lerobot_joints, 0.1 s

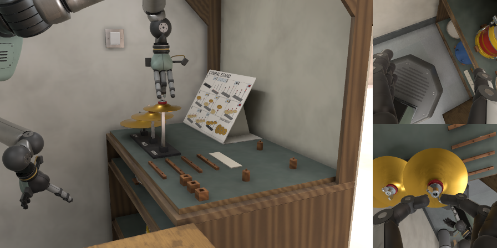R joints 124 49 -134 101 -70 18 -82, 527 -357 1047, -1 0 -100, -79 -61 1, 15, tips 0 -17 129, 23 102 129, 0 16 130, -23 100 131. L joints 15 -4 -94 82 -71 -107 -83, 207 -81 712, 53 15 -83, 37 -93 6, 126, tips 0 76 145, 23 -74 147, 0 -74 147, -23 -74 147. Torso joints 804. Base. Camera -594 -1017 1254, 87 44 -24, 45 -89 -1
{"right_j1.pos": 124.4, "right_j2.pos": 49.4, "right_j3.pos": -134.0, "right_j4.pos": 100.7, "right_j5.pos": -70.3, "right_j6.pos": 18.2, "right_j7.pos": -81.8, "right_grip.pos": 12, "right_thumb_x.pos": 0.0, "right_thumb_y.pos": -17.4, "right_thumb_z.pos": 128.8, "right_index_x.pos": 23.0, "right_index_y.pos": 102.5, "right_index_z.pos": 129.2, "right_middle_x.pos": 0.0, "right_middle_y.pos": 15.7, "right_middle_z.pos": 130.4, "right_ring_x.pos": -23.0, "right_ring_y.pos": 100.2, "right_ring_z.pos": 131.3, "left_j1.pos": 15.4, "left_j2.pos": -3.9, "left_j3.pos": -94.4, "left_j4.pos": 81.5, "left_j5.pos": -70.8, "left_j6.pos": -107.2, "left_j7.pos": -82.8, "left_grip.pos": 100, "left_thumb_x.pos": 0.0, "left_thumb_y.pos": 75.7, "left_thumb_z.pos": 144.9, "left_index_x.pos": 23.0, "left_index_y.pos": -74.0, "left_index_z.pos": 146.6, "left_middle_x.pos": 0.0, "left_middle_y.pos": -74.0, "left_middle_z.pos": 146.6, "left_ring_x.pos": -23.0, "left_ring_y.pos": -74.0, "left_ring_z.pos": 146.6, "t1.pos": 803.7, "forward.pos": 0.0, "left.pos": 0.0, "turn_left.pos": 0.0}

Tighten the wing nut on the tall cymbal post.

{"right_j1.pos": 122.4, "right_j2.pos": 50.1, "right_j3.pos": -131.9, "right_j4.pos": 100.2, "right_j5.pos": -71.3, "right_j6.pos": 17.3, "right_j7.pos": -68.9, "right_grip.pos": 12, "right_thumb_x.pos": 0.0, "right_thumb_y.pos": -17.2, "right_thumb_z.pos": 128.6, "right_index_x.pos": 23.0, "right_index_y.pos": 102.5, "right_index_z.pos": 129.1, "right_middle_x.pos": 0.0, "right_middle_y.pos": 15.9, "right_middle_z.pos": 130.3, "right_ring_x.pos": -23.0, "right_ring_y.pos": 103.5, "right_ring_z.pos": 128.1, "left_j1.pos": 15.4, "left_j2.pos": -3.9, "left_j3.pos": -94.4, "left_j4.pos": 81.5, "left_j5.pos": -70.8, "left_j6.pos": -107.2, "left_j7.pos": -82.8, "left_grip.pos": 100, "left_thumb_x.pos": 0.0, "left_thumb_y.pos": 75.7, "left_thumb_z.pos": 144.9, "left_index_x.pos": 23.0, "left_index_y.pos": -74.0, "left_index_z.pos": 146.6, "left_middle_x.pos": 0.0, "left_middle_y.pos": -74.0, "left_middle_z.pos": 146.6, "left_ring_x.pos": -23.0, "left_ring_y.pos": -74.0, "left_ring_z.pos": 146.6, "t1.pos": 803.7, "forward.pos": 0.0, "left.pos": -0.1, "turn_left.pos": 0.0}
